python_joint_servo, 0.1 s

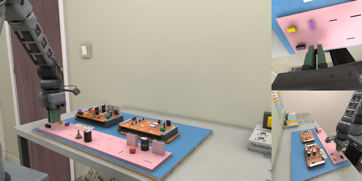R joints -21 20 118 0 42 31, 425 140 65, 0 0 -100, -18 -98 0, 8. Torso joints 493. Base. Camera -141 -496 306, 88 44 -17, 44 -90 -1
arm.servo_j([-0.367, 0.345, 2.066, -0.003, 0.731, 0.549])
arm.gripper.move(0.008)
torso.move(0.493)
base.move(0.000, 0.000, 0.000)

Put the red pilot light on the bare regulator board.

arm.servo_j([-0.367, 0.346, 2.066, -0.003, 0.731, 0.549])
arm.gripper.move(0.000)
